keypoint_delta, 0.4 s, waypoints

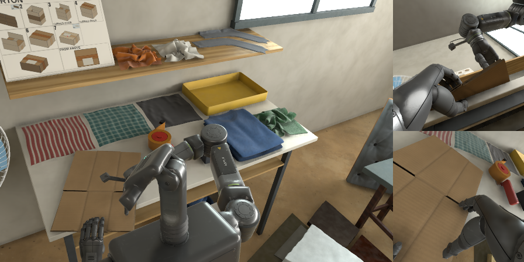R -158 971 833, -11 99 -13, -10 11 99, 96, tips 15 -12 123, 21 106 124, 4 106 125, -13 107 122, -28 104 102. L -237 1000 737, -6 0 100, 0 100 0, 36, tips 15 -21 124, 21 -73 125, 4 -73 125, -12 -73 122, -27 -75 109. Base. Camera 1805, 6 60 80, 99 -10 0

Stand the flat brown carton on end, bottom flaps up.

R501504500500498495501503494t500500500i500500500m499494502 L498500507500496501500505501t500499500i500501500m500502500r500502500l500502500
